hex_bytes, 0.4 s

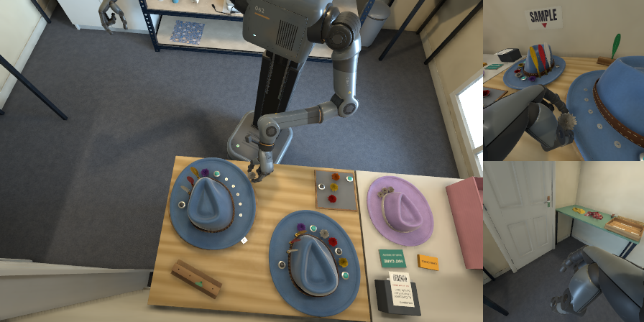R -520 832 984, 27 87 -42, -92 10 -38, 31, tips 17 14 123, 26 79 125, 6 44 75, -13 40 67. L 86 1032 376, -47 87 -17, -49 -9 87, 15, tips 16 -25 123, 25 -69 125, 6 -44 68, -13 -41 61. Base. Camera 1963, 3 92 39, 100 -4 0

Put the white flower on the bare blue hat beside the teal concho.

800800800800800800AC18008008008008008008008008008008008009AD9D1A447CB7ED86FFEA800800800800800800800800800800800800800800800
